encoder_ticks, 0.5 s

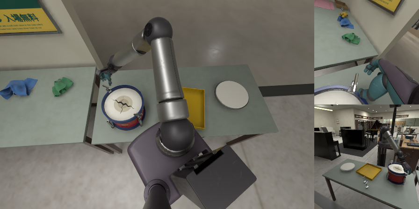R joints 22 69 36 83 -44 10 17, 651 104 247, -13 23 -97, 96 26 -7, 49, tips 15 15 125, 24 79 125, 7 79 125, -10 40 66, -21 39 59. Torso joints 875. Base. Head -33 63. Camera -3 119 1020, 37 -24 -90, -54 -84 0
2303,2829,2461,2995,1549,2157,2240,49,15,15,125,24,79,125,7,79,125,-10,40,66,-21,39,59,875,0,0,2048,1675,2770

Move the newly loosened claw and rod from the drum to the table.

2518,3103,2729,2925,1614,2300,1996,50,15,14,124,24,79,125,7,79,125,-10,41,66,-21,39,59,876,0,0,2048,1675,2770
